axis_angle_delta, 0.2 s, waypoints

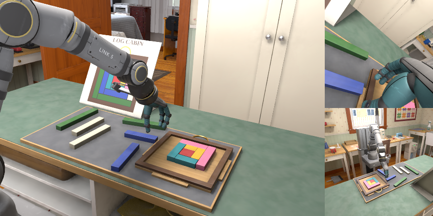R 521 -111 74, -3 1 -100, 95 -31 -3, 44, tips 13 11 105, 18 67 106, 4 68 105. Base. Camera -163 -468 466, 82 41 -39, 45 -89 4

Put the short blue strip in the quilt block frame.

position: 0.6 4.5 -0.8; rotation: -0.01 -0.09 1.00 18.6; gripper: 4.3; thumb: 0.0 -0.1 0.0; index: 0.0 0.0 0.0; middle: 0.0 0.0 0.0
base: 0.0 0.0 0.0
